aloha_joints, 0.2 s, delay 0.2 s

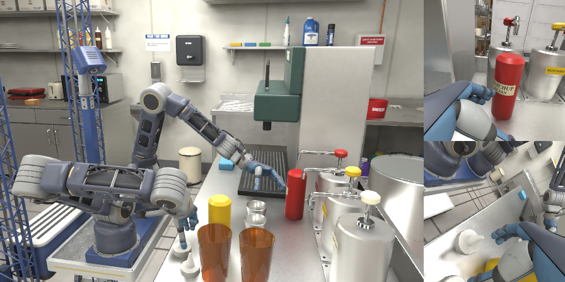R joints -79 -53 -83 104 -15 81 -97, 514 -319 72, 15 1 -99, -8 100 0, 68, tips 13 -2 105, 20 80 105, 5 79 105, -8 34 56. L joints -44 14 -39 119 -57 -23 121, 731 -31 97, 33 -73 -60, -91 -41 1, 81, tips 13 11 103, 18 -87 105, 3 -90 105, -11 -90 102. Torso joints 374. Camera 709 -1013 554, -17 94 -29, 98 18 0
[-0.768, 0.249, -0.680, 2.078, -0.995, -0.400, 2.110, 1.00, 0.013, 0.011, 0.103, 0.018, -0.087, 0.105, 0.003, -0.090, 0.105, -0.011, -0.090, 0.102, -1.387, -0.921, -1.456, 1.811, -0.256, 1.410, -1.698, 0.85, 0.013, -0.002, 0.105, 0.020, 0.080, 0.105, 0.005, 0.079, 0.105, -0.008, 0.034, 0.056, 0.374]

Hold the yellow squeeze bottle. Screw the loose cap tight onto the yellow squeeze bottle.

[-0.719, 0.231, -0.584, 2.070, -1.260, -0.563, 2.214, 1.00, 0.013, 0.011, 0.103, 0.018, -0.089, 0.104, 0.003, -0.090, 0.105, -0.011, -0.090, 0.102, -1.393, -1.006, -1.447, 1.683, -0.315, 1.494, -1.846, 0.84, 0.013, -0.001, 0.105, 0.020, 0.080, 0.105, 0.005, 0.079, 0.105, -0.008, 0.034, 0.055, 0.374]
